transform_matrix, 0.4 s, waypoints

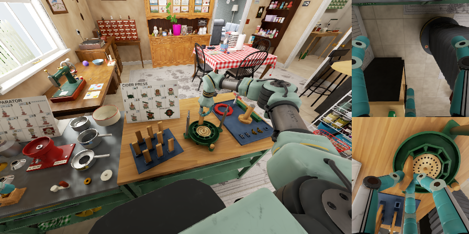R 569 -409 153, 3 -1 -100, -99 16 -3, 7, tips 0 -20 147, 7 3 147, -6 3 147. L 293 379 364, 0 0 -100, 36 -93 0, 142, tips 0 82 147, 71 -41 147, -71 -41 147. Base. Head -22 43. Camera 103 -30 669, 68 -27 -69, -37 -93 0
right matrix: -0.159 -0.987 0.030 0.569 -0.987 0.158 -0.007 -0.409 0.002 -0.031 -1.000 0.153; gripper: 0.007; thumb: 0.000 -0.020 0.147; index: 0.007 0.003 0.147; middle: -0.006 0.003 0.147
left matrix: 0.935 0.355 -0.002 0.293 0.355 -0.935 0.003 0.379 -0.001 -0.003 -1.000 0.364; gripper: 0.142; thumb: 0.000 0.082 0.147; index: 0.071 -0.041 0.147; middle: -0.071 -0.041 0.147
base: 0.000 0.000 0.000
head: -0.377 0.753

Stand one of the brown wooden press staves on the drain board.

right matrix: -0.158 -0.987 0.031 0.569 -0.987 0.158 -0.007 -0.409 0.002 -0.032 -0.999 0.147; gripper: 0.000; thumb: 0.000 -0.018 0.147; index: 0.007 0.004 0.147; middle: -0.006 0.004 0.147
left matrix: 0.935 0.355 0.000 0.294 0.355 -0.935 0.002 0.379 0.001 -0.002 -1.000 0.363
base: 0.000 0.001 0.001
